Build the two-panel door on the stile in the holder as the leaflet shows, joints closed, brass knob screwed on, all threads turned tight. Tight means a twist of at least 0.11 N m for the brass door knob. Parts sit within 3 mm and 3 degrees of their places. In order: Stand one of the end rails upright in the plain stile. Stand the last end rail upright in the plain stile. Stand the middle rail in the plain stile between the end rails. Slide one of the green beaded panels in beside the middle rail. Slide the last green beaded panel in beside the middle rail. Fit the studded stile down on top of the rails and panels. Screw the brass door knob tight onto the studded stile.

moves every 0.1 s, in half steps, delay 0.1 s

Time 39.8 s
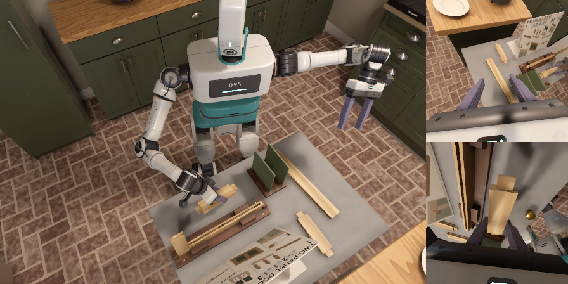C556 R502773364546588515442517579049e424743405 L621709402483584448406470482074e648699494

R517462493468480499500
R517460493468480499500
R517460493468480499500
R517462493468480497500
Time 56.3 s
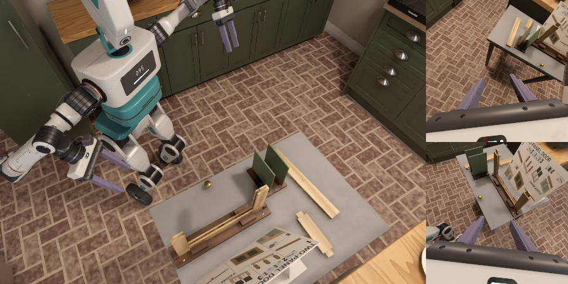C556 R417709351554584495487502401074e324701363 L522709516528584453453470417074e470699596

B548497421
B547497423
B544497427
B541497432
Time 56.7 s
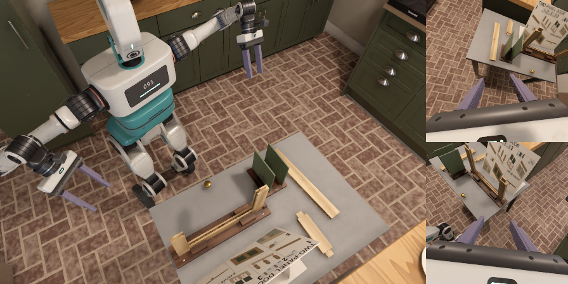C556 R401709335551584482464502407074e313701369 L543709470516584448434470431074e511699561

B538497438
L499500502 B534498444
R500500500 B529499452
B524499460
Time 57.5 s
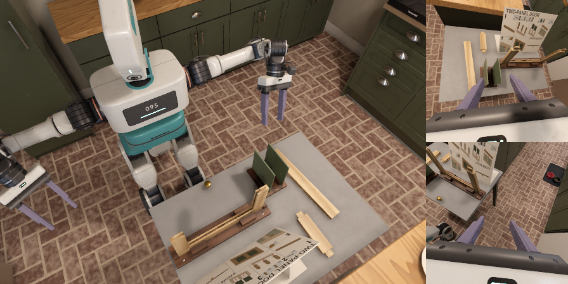C556 R377709321544584468438502421074e303701379 L551709410500584446417470453074e547699506

hold
hold
hold
hold
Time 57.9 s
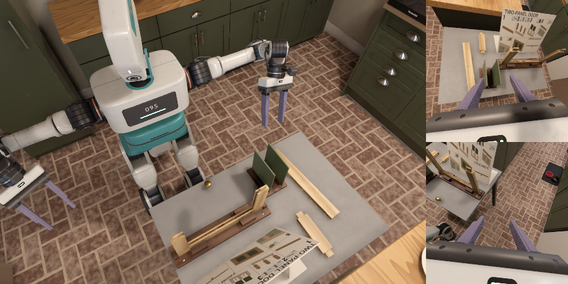C556 R376709321544584467438502422074e302701379 L551709409500584445417470454074e547699505

L516504483499498498500
L532510461
L549516440501496496500
L563518423500494494500
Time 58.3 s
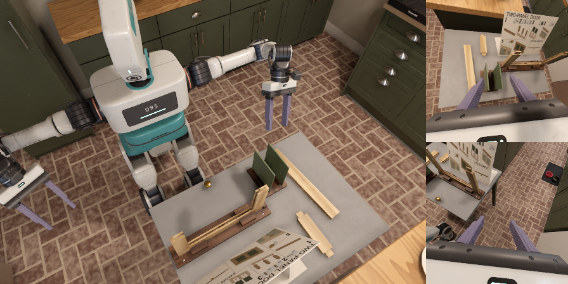C556 R376709321544584467438502422074e302701379 L556710403501584445417471453074e549697503

L567522417500494494500
L567526417500494492504
L563534419500494492500
L560540420500496492500
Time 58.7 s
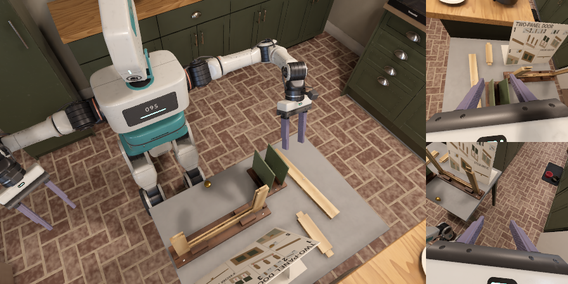C556 R376709321543584467438502422074e302701379 L570716385508584446418475449074e554690491

L554550421500498492500e513478444
L550558423501498489500
L547562426501498489500
L542570429501498489500
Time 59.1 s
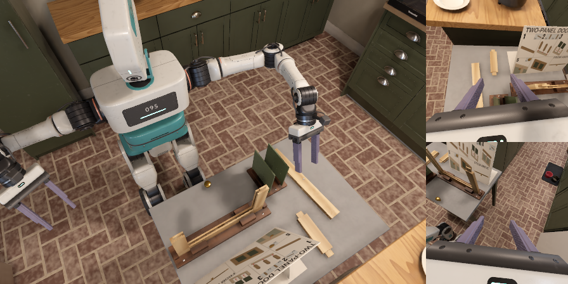C556 R376709321543584467438502422074e302701379 L581727368513584448417481448078e557685478

L536576433501500489500
L531580436501502489500
L525586443501502489500
L519590446503502491500e496514439
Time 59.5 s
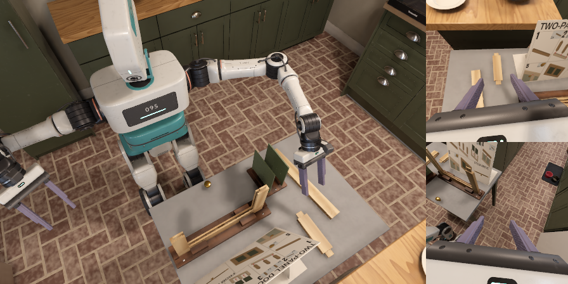C556 R376709321543584467438502422074e302701379 L589744354519584449416487448078e558686463

L513594452503502491500
L510596455503504491500
L506602458503504491500
L504598459503504491500
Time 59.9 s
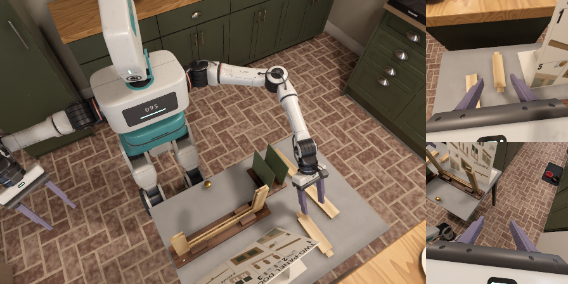C556 R376709321543584467438502422074e302701379 L591765344523584451414495450078e557690449

L503580468504504493500
L503558476503502495500
L503530489
L499508496499500498500
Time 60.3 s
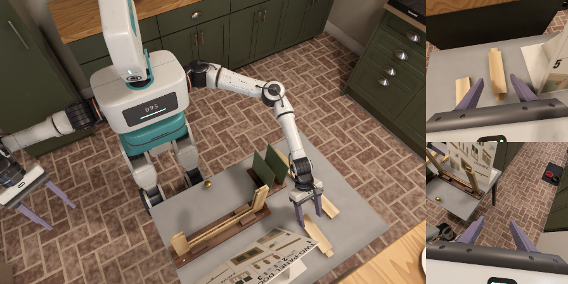C556 R376709321543584467438502422074e302701379 L592780337526584453412500452078e553698438

L500498500
hold
hold
L500500500
L500510500
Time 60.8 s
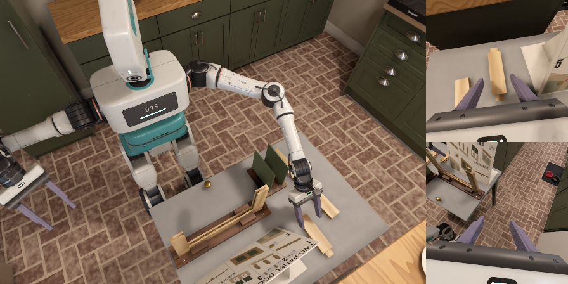C556 R376709321544584467438502422074e302701379 L592781337526584453412500452078e553699437

L500528500
L500542500500502500500
L500546500
L502538501
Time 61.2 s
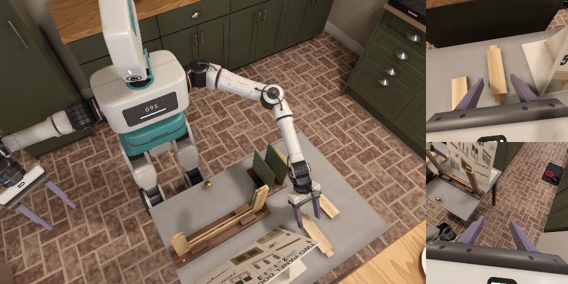C556 R376709321544584467438502422074e302701379 L592786337526584453412500452078e552702436

L500526500
L499514498
L500504500
hold
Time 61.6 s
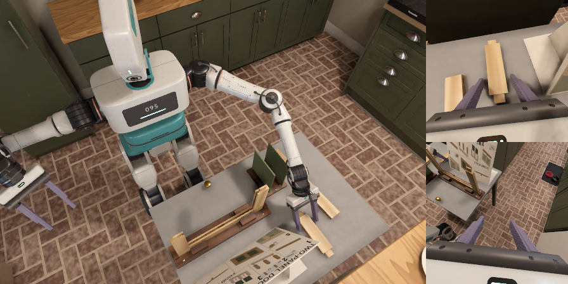C556 R376709321544584467438502422074e302701379 L592792337526584452412500453078e551705434

hold
L500500500500500500460
L500500500500500500460
L500500500500500500460
hold
L500500500500500500460
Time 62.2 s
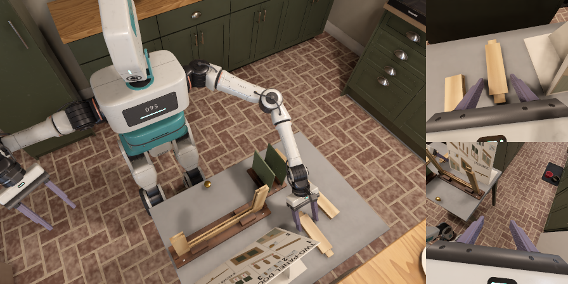C556 R376709321544584467438502422074e302701379 L592792337526584452412500452075e551705434

L500500500500500500460
L500500500500500500490
L500500500500500500490
L500494500500500500490
L500484500
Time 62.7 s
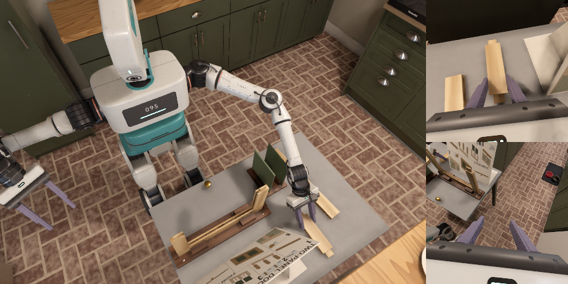C556 R376709321544584467438502422074e302701379 L592792337526584452412500452050e551705434

L500466500
L499448498e507468510
L500446500e507466510
L500460500
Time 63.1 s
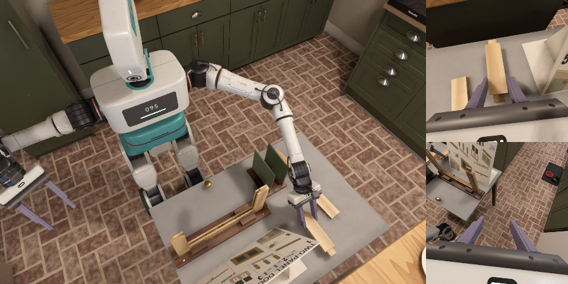C556 R376709321544584467438502422074e302700379 L592784337526584452412501452050e553701436

L500478500
hold
hold
hold
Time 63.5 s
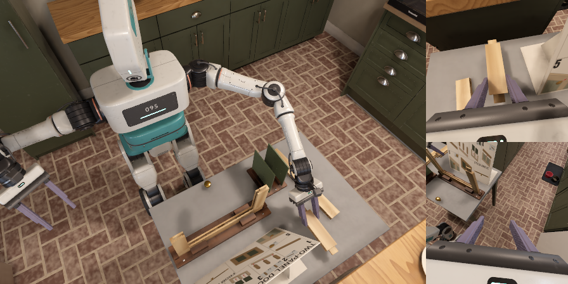C556 R376709321544584467438502422074e302701379 L592779337526584452412500453050e553698437

L496488499493498506500
L489472499489498512500
L485456498482496518500
L478446496478496525500
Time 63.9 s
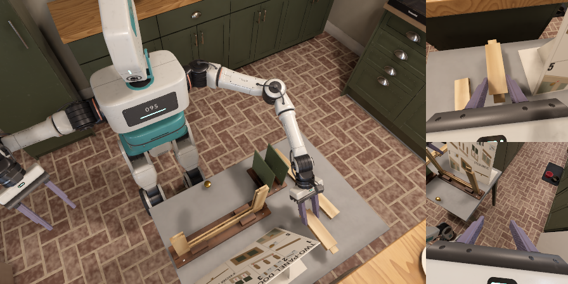C556 R376709321544584467438502422074e302701379 L590776337522583448413492452050e554698440

L476440497475496528500
L475440499475496528500
L477440499475494528500
L477440499475494528500
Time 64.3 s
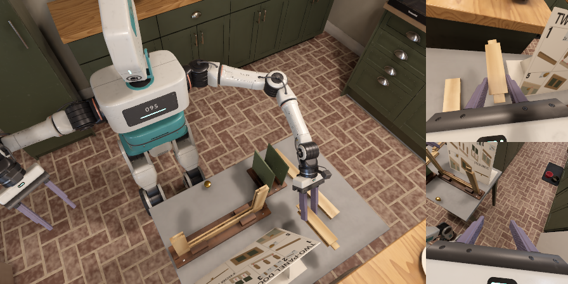C556 R376709321544584467438502422074e302701379 L585763337507575434419466452050e557697450

L476440497474496526500
L479438498474496526500
L479438498477496528500
L479436498475496528500
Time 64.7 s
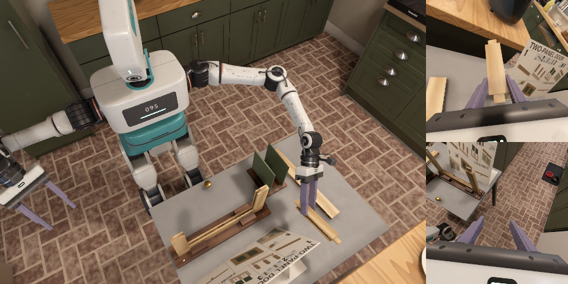C556 R376709321544584467438502422074e302701379 L581749336496562422431442458050e558698459

L477436499475494528500
L479436500474494526500
L479438500476496526500
L479438500477496528500
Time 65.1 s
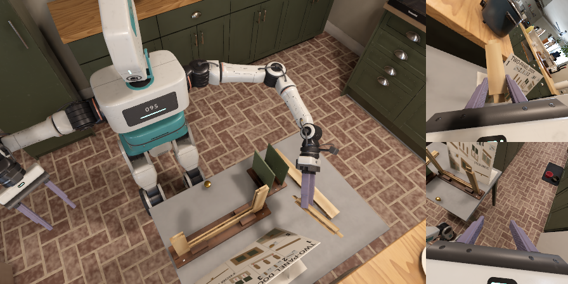C556 R376709321544584467438502422074e302701379 L576736336488545411446422468050e558699466

L479438500475494528500
L479440500477494528500
L479446500479494527500
L479454500483492528500
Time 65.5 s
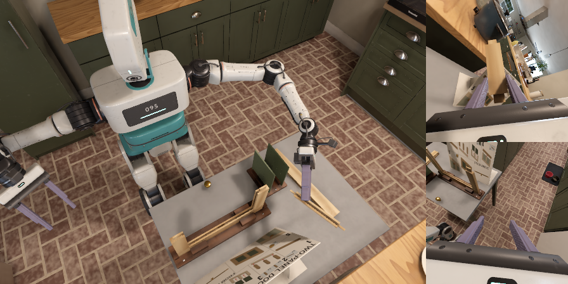C556 R376709321544584467438502422074e302701379 L571722336485526405466408480050e558701471

L477464501488490531500
L473470500490488530500
L473478500492488529500
L470486498495488531500
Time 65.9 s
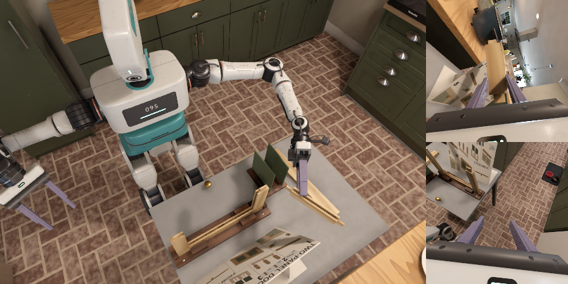C556 R376709321544584467438502422074e302701379 L566715336488514402489401487050e557702476

L470492498500486534500
L468496499501486533500
L468496497503486532500
L468500497503486532500
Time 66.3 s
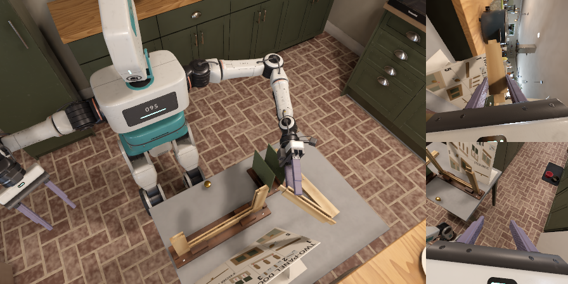C556 R376709321544584467438502422074e302701379 L559714336496512401515402487050e557699478

L468498499504484534500
L469502501504484534500
L468504499503484532500e500482487
L466506498503484530500e501492483
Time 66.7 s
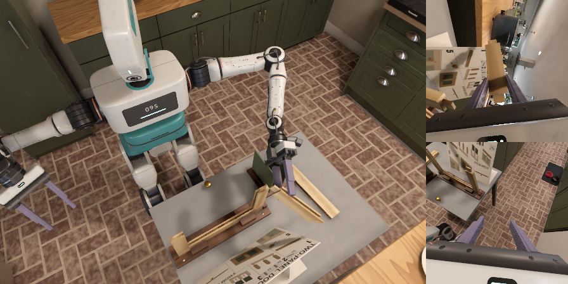C556 R376709321543584467438502422074e302701379 L553714336504515401541410488050e557689476

L462508499503484530500e501486483
L462506499503482530500e501488475
L460508497503480530500
L457510496503480530500
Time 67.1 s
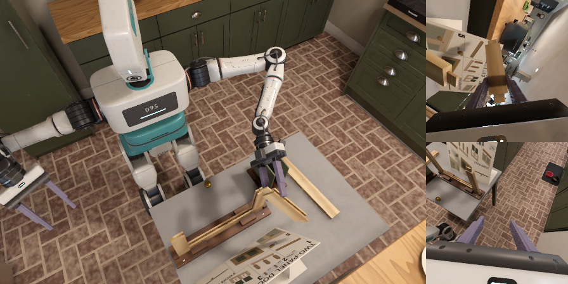C556 R376709321543584467438502422074e302701379 L545715336514520403563422493050e558686472

L455512495501480531500
L453514495500480529500
L451514496502480529500
L451516496502478529500e492484431
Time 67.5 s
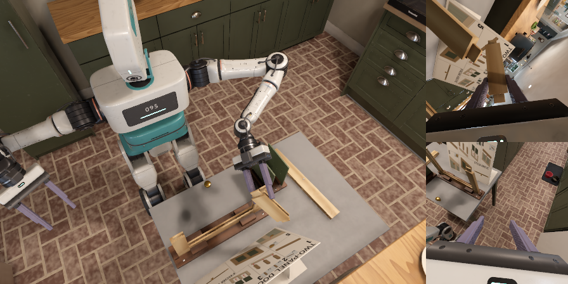C556 R376709321543584467438502422074e302700379 L535718335524525406579439503050e558685462

L453516495502478529500
L453514495500478529500
L451514498503478530500
L451516498503478530500
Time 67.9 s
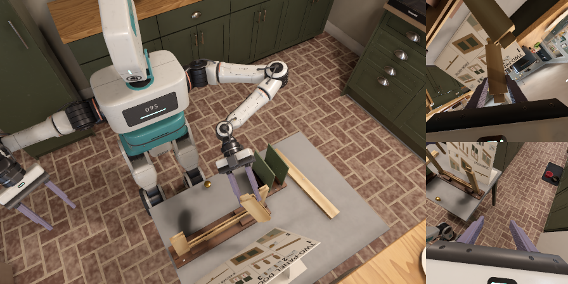C556 R376709321543584467438502422074e302701379 L524722334533533412589458517050e555682447

L451516496502478529500
L451518496500478529500
L449516496500478529500e465500431
L449516496502480529500
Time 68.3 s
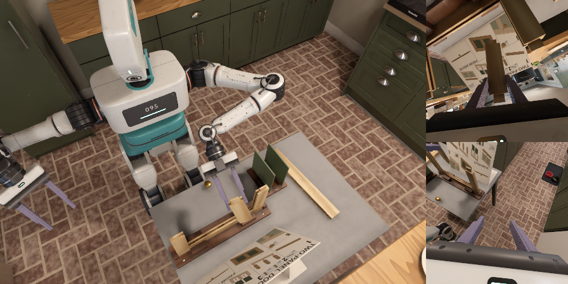C556 R376709321543584467438502422074e302701379 L513726334538543418592478532050e550683431

L449516496502480529500
L453522497502480527500
L464532498502484520500
L479542498500492513500
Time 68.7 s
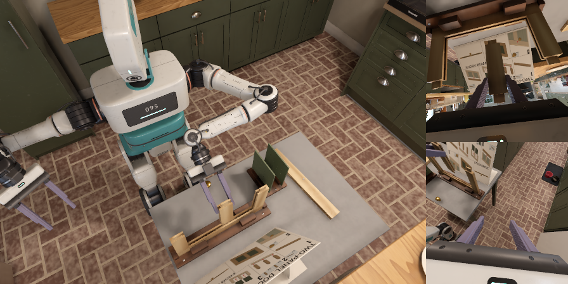C556 R376709321543584467438502422074e302701379 L503730333541553425589496546050e542685419

L491540498e493518490
L498532501501500502500
L498518501
L500506500500500500500
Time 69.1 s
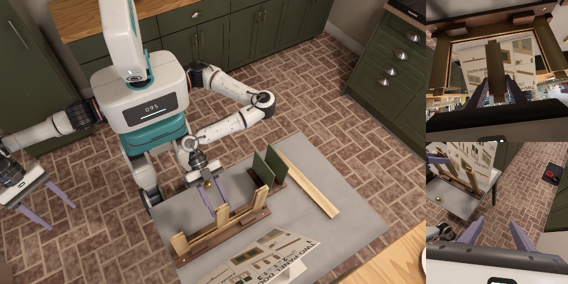C556 R376709321544584467438502422074e302701379 L501738333540555427588500548050e540689415

L500500500
hold
L500500500
L500506500
L502512499500498500500
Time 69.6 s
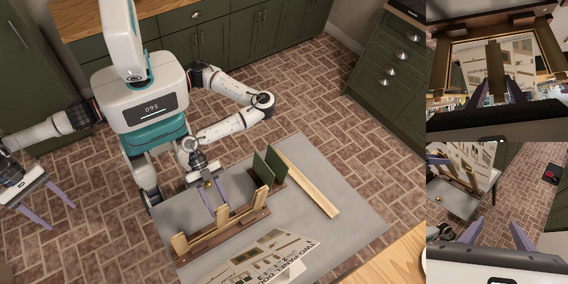C556 R376709321544584467438502422074e302701379 L501738333540554427588500548050e540689415

L502514499
L500514500
L500516500
L500518500
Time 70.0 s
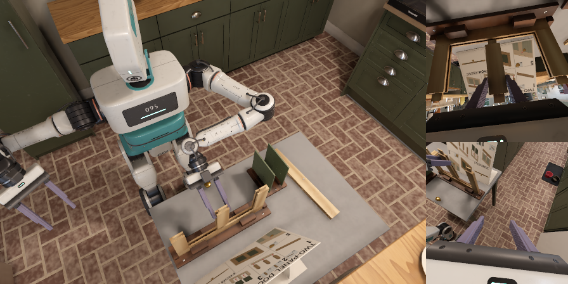C556 R376709321544584467438502422074e302701379 L501741333541555427587500549050e540691415

L500520500
L500522500
L500518500
L500514500
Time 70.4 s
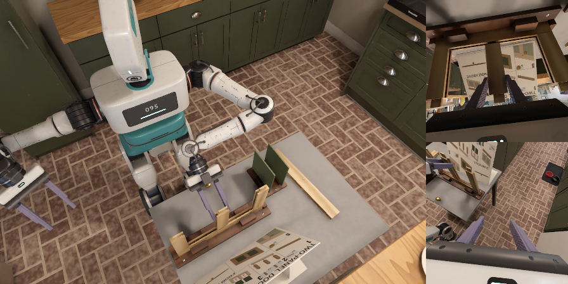C556 R376709321544584467438502422074e302701379 L501746333541554427587500549050e540694414

hold
hold
hold
hold
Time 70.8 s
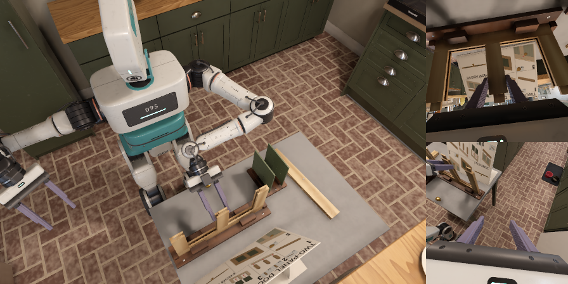C556 R376709321544584467438502422074e302701379 L501747333541554427587500549050e539695414

hold
hold
L500504500502500501525
hold
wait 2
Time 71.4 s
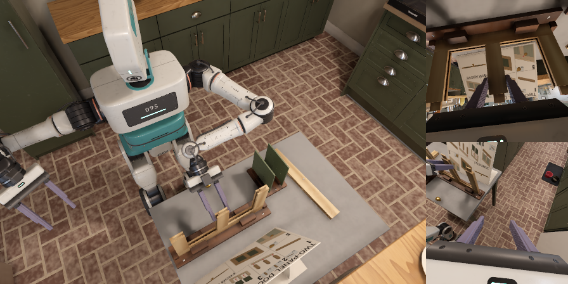C556 R376709321544584467438502422074e302701379 L501747333541555427587500549050e540695414

hold
hold
hold
hold
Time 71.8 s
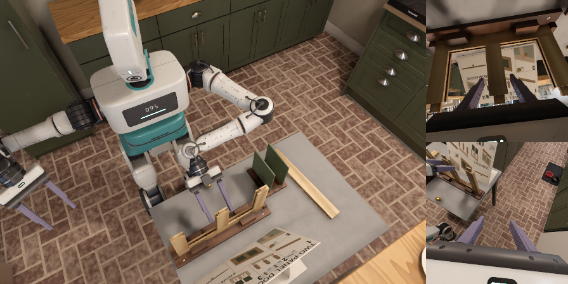C556 R376709321544584467438502422074e302701379 L501748333541555427587500549075e539695414

L497494509
L487486525e500490500
L482476545e503482503
L487468560504500501500e510474512
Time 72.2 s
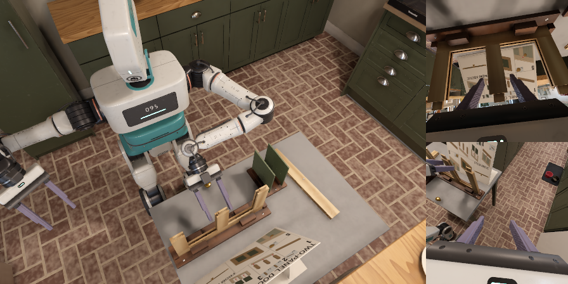C556 R376709321544584467438502422074e302701379 L500746335541555427587500549075e540694414

L516468560510500505500
L554474549517500508500
L582480542522500510462
L587484547522498512500
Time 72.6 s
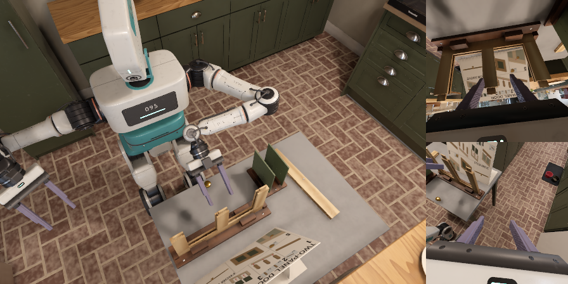C556 R376709321544584467438502422074e302700380 L503740347539561431588499548075e546689423

L584492558522498510500e544484612
L579498568521500508500e534490613
L575502576519500509500e524498616
L573504578519500509500
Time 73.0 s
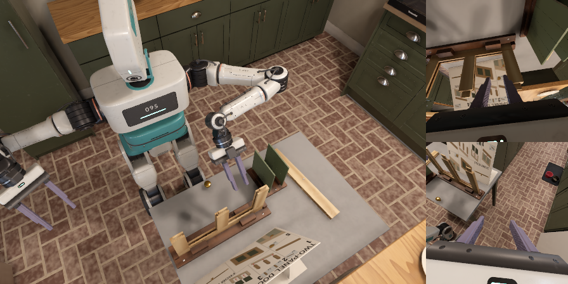C556 R376709321544584467438502422074e302701379 L522738360533575442588498548037e556686448

L573506578519498509500
L573504578519498509500
L570508575519500509500
L564518567519500509500
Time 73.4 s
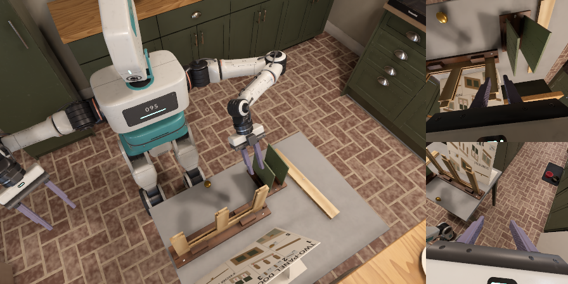C556 R376709321544584467438502422074e302701379 L538739377528584454588498548037e558688472

L543520548517498508500
L519510521
L506502505
hold
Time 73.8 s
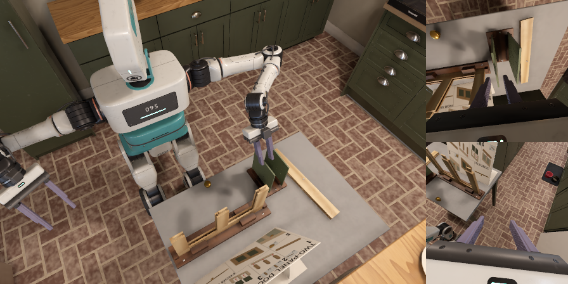C556 R376709321544584467438502422074e302701379 L547741387523590463588498548037e556691482

hold
L499520498
L499538498
L500548500
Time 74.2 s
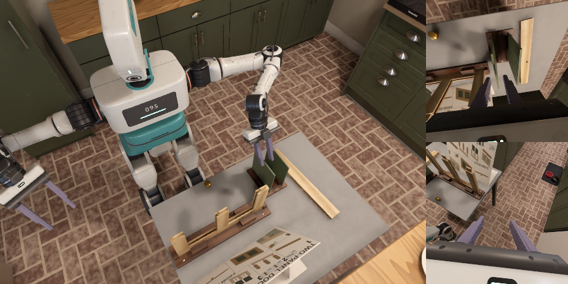C556 R376709321544584467438502422074e302701379 L547744387524590463587497549037e556691482

L502548499
L500538500
L500524500
hold
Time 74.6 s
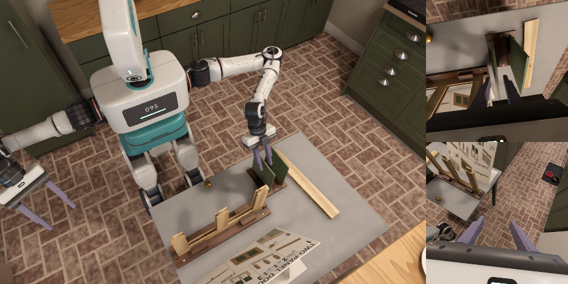C556 R376709321544584467438502422074e302701379 L547753387524590463587497549037e556693482

L500502500
hold
L500500500500502500464
hold
hold
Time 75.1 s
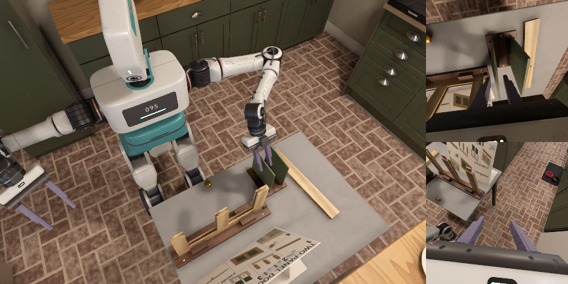C556 R376709321544584467438502422074e302701379 L547754387523590463588497548037e556693483

hold
hold
hold
L500492500
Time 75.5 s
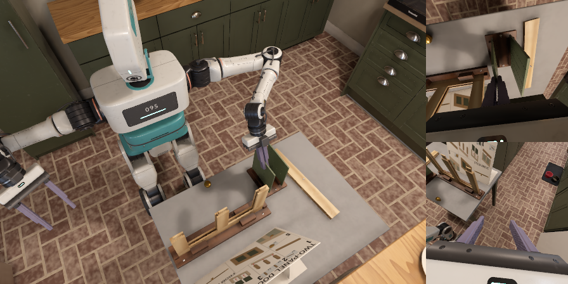C556 R376709321544584467438502422074e302701379 L547754387523590463588497548005e556693483

L500480500
L500460500
L500442500
L500438500
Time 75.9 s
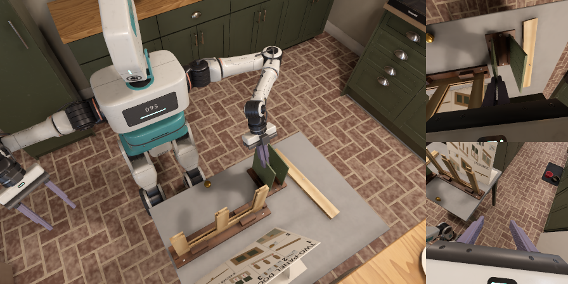C556 R376709321544584467438502422074e302701379 L548750387523590463588497548005e556693483

L500452500
L499472498
L499488498
hold
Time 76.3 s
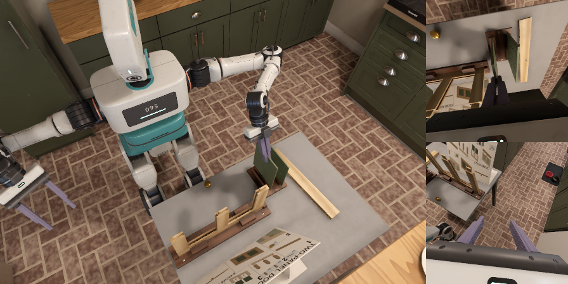C556 R376709321544584467438502422074e302701379 L547739387523590463588497548005e557691482

hold
L503484491499506498500e500490492
L506464477499516496500e500482487
L510442464498524494500
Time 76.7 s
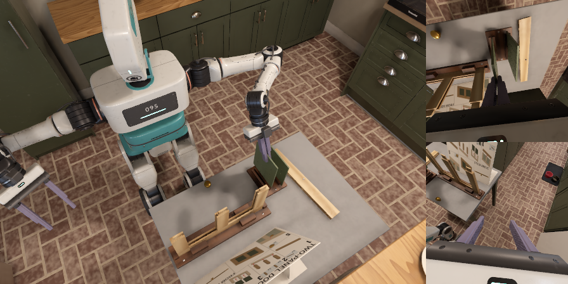C556 R376709321544584467438502422074e302700379 L548738386523590462589496546005e557690481

L513426454497532490500
L514418450497536490500
L514418450497536490500
L516418449497536490500
